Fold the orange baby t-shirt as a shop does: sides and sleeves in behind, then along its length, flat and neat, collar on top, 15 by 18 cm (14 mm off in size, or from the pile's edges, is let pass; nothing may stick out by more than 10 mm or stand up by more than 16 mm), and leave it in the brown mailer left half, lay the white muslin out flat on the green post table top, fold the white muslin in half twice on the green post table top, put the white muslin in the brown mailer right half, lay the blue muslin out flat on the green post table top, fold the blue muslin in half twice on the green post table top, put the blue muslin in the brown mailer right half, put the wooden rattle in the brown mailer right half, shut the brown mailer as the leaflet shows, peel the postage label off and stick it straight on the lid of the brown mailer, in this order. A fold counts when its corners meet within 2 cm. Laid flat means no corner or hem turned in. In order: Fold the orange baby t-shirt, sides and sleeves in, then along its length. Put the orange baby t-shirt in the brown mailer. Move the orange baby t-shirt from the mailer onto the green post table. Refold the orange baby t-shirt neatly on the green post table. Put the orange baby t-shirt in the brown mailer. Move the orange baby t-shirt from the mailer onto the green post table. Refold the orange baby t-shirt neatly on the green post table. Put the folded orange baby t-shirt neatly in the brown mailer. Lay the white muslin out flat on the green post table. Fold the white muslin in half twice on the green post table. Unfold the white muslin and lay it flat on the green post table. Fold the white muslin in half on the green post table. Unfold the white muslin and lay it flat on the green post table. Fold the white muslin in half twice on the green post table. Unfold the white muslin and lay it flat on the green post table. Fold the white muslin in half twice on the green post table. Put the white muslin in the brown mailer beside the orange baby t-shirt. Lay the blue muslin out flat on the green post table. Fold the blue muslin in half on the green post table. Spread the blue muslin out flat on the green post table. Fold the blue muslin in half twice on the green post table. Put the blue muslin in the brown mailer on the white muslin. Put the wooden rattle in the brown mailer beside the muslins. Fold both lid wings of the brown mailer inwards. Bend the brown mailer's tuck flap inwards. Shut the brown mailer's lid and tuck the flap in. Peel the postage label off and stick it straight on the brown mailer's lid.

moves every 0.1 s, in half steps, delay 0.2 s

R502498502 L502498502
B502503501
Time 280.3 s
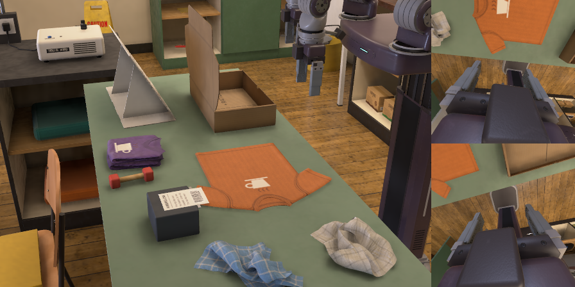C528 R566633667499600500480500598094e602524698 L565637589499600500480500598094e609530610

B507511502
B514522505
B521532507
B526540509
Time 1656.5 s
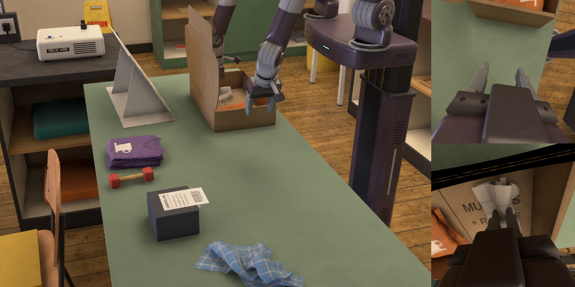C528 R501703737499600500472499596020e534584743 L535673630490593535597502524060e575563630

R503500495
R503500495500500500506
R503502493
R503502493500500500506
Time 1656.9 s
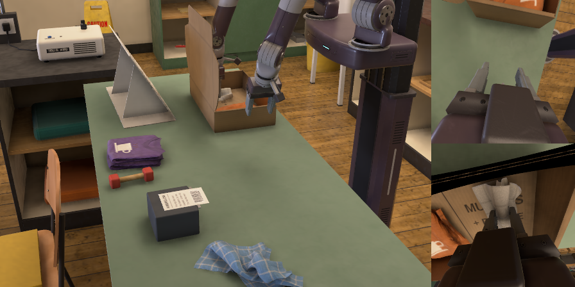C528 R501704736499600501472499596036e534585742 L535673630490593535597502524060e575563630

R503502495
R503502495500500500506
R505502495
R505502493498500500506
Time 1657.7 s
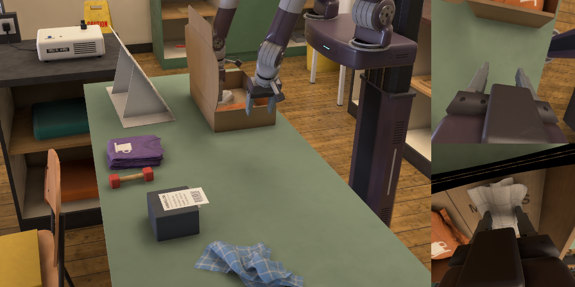C528 R502705733499600500472500596060e534586740 L535673630490593535597502524060e574563630

R505502493
R505502493500500500506
R505502495
R503502495500500500506
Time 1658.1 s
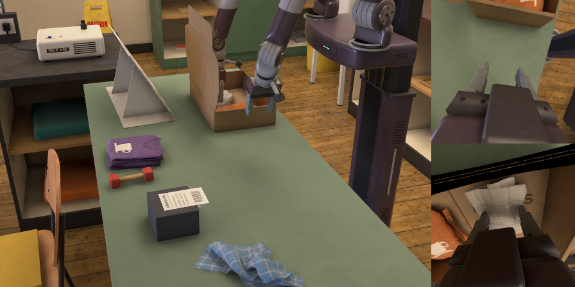C528 R502705731499600500472500596072e534586739 L535673630490593535597502524060e574563630

R503502493
R505502493500500500504
R505502495
hold
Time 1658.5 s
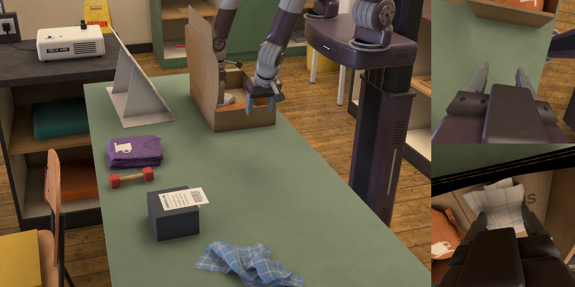C528 R502705730499600500472500596081e534586738 L535673630490593535597502524060e574563630

R504502499
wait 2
R502494500
R502486500
R500478500
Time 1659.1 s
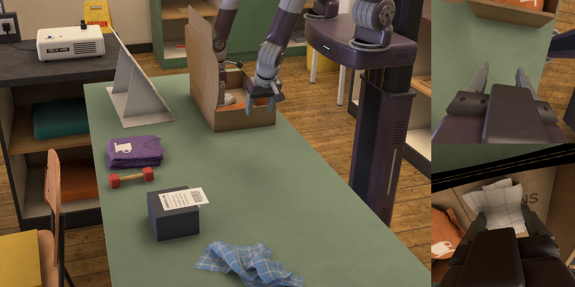C528 R503705729499600500472500596081e534585738 L535673630490593535597502524060e574563630

R500472500
R500468500
R502466502500500500497
R504466497
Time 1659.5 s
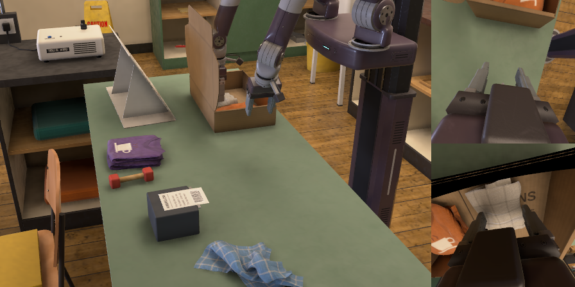C528 R502700729499600500472500596081e536581738 L535673630490593536597502524060e575563630

R505468493502500500493
R508468488
R510468486500500500497
R512472486
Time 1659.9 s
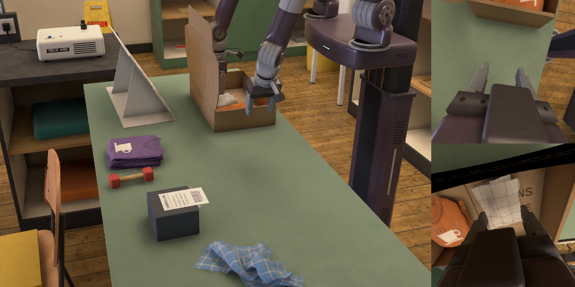C528 R503693728499600501472499596074e538575737 L535673630490593536597502524060e575563630

R510476488
R508480490
R507484493
R504490497
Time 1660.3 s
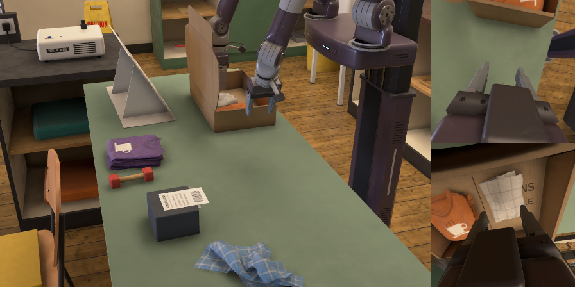C528 R505687725499600501472499596071e541570735 L535673630490593536597502524060e574563630

hold
hold
R504506497500498500495
R505512493500496500490
